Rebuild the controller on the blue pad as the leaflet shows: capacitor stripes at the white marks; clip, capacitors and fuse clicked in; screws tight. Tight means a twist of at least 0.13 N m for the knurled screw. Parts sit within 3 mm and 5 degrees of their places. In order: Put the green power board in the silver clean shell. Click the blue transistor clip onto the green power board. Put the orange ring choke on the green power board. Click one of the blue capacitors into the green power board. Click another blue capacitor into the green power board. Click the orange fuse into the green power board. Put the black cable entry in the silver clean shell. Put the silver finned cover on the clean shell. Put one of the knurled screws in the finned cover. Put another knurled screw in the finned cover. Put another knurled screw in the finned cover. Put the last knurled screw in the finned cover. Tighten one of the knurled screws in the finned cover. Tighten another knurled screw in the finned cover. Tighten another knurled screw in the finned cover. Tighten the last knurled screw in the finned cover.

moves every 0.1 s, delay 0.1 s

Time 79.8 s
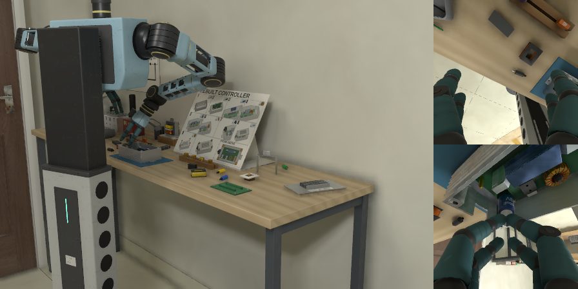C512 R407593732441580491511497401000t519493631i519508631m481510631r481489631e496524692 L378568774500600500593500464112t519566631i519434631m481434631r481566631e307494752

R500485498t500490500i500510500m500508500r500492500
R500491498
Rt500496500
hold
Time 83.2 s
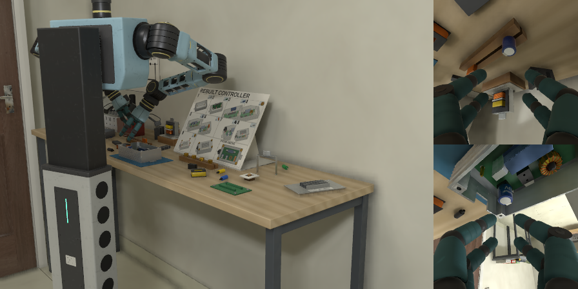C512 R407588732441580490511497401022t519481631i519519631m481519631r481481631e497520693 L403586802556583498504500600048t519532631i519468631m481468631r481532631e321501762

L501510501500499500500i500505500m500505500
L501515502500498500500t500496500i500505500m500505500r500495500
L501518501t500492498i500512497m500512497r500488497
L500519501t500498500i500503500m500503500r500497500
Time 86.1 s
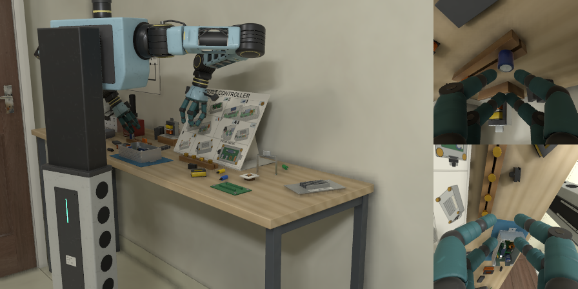C512 R477569696476597498443484419022t519481631i519519631m481519631r481481631e525496631 L403593803556583499503500600020t519517631i519482631m481493631r481507631e324504763

R572494461498521487500 L518471456503524508500t500500502i500499503e502480503
R570493462498521487500 L520478441503533509500t500502503i500496505e510481507
R566493464498519488500 L521485430503539510500t500497501i500501502e517486509
R553493471499516490500 L518492424502543509500t500496500i500504500m500503499e521490511
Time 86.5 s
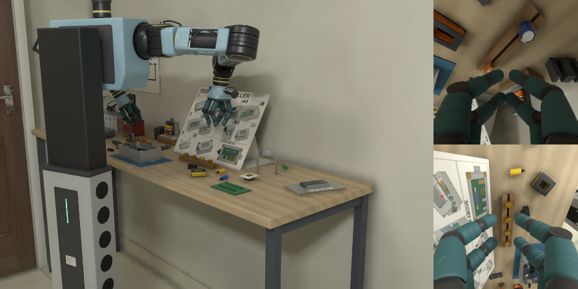C512 R501568683490599500423492436022t519481631i519519631m481519631r481481631e517498609 L408584791548587490526497597006t519512631i519489631m481493632r481507632e323498763

R539495478499511493500 L516497421500545508500t500495500i500505500
R523497487499507495500 L513500420498546505500t500496498i500506497m500509496r500492496
L512502419496546503500t500485492i500523487m500526485r500474485
L510505419493546501500t500475484i500536473m500539470r500462470
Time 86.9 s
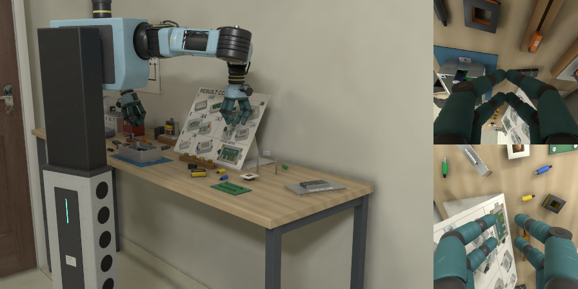C512 R516566675498600500414499448022t519481631i519519631m481519631r481481631e511499600 L413582765530591472569500572000t519507631i519493631m481493632r481506632e331495767

R500499499500500499500 L507509419491545500500t500480489i500530480m500533477r500467477
L504513422489543498500t500488494i500520488m500524485r500476485
L502516427488539496500t500495497i500511494m500514492r500486492
L501514441489531496500t500501500i500500499m500504497r500496497
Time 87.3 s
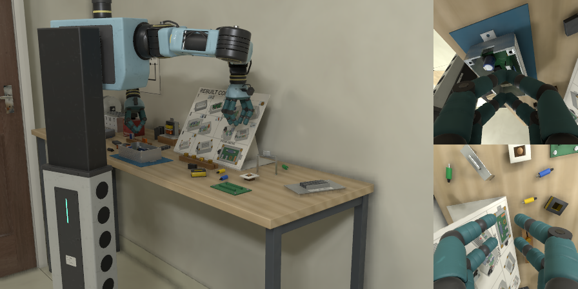C512 R517566675500600500414500449022t519481631i519519631m481519631r481481631e510499600 L416585739510589455596504529000t519505630i519495630m481495631r481505632e343499770

L500510456492522496500t500502500m500503497r500497497
L499506475495513497500i500500499
hold
L499501496t500494497i500509496m500511494r500489494
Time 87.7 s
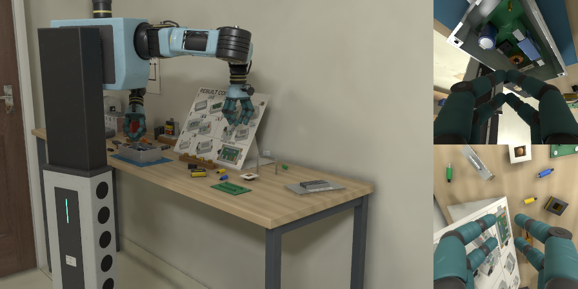C512 R518566675500600500414500449022t519481631i519519631m481519631r481481631e510499600 L416589722498583445600502499000t519508630i519494630m481494631r481506631e353505770

Lt500483490i500524484m500527482r500473482
Lt500501502i500498502m500498501r500502501
Lt500503502i500497502m500497501r500503501
hold
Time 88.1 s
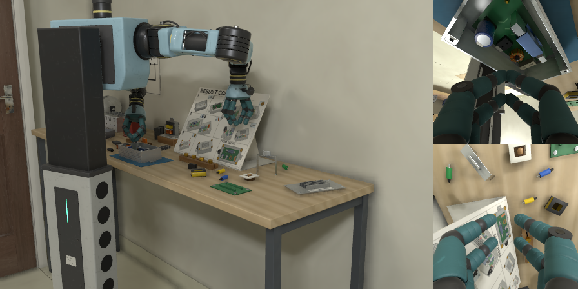C512 R517566675500600500414500449022t519481631i519519631m481519631r481481631e510499600 L416589721497583444600501497000t519506629i519495629m481495630r481505630e353506770

Lt500501499i500499499m500498499r500502499
R497499500 L497500500t500488493i500518489m500518489r500482489
R497499501 Lt500478485i500532475m500532475r500467475e500496501
L497500500t500476483i500534471m500535470r500465470
Lt500483489i500526480m500527480r500473480
